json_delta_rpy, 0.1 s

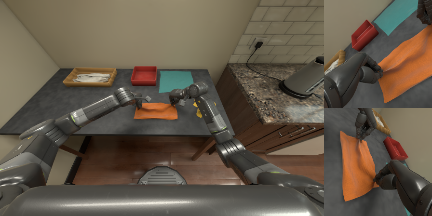R 513 -71 49, 5 6 -100, 65 76 8, 0, tips 8 47 122, 21 46 124, 1 54 127, -13 47 122, -28 49 109. L 499 144 42, -1 0 -100, -100 8 1, 0, tips 16 -39 124, 22 -51 126, 4 -47 125, -13 -47 122, -28 -49 109. Base. Head 0 53. Camera 68 0 593, 60 0 -80, 0 -100 0

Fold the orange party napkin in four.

{"right": {"position": {"x": 2.7, "y": 0.1, "z": -4.5}, "rotation": {"roll": 0.0, "pitch": 0.2, "yaw": 0.1}}, "left": {"position": {"x": 2.8, "y": 0.1, "z": -3.1}}}
